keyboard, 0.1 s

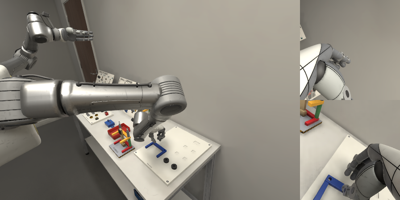R -15 617 750, -3 100 3, 77 0 63, 19, tips 16 35 133, 25 70 135, 7 70 134, -11 44 70. L -354 -10 952, 99 11 11, 12 -12 -99, 104, tips 9 10 133, 25 -112 135, 7 -113 135, -11 -113 131. Base. Camera 684, -4 42 91, 100 9 0

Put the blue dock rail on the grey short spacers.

R> z8
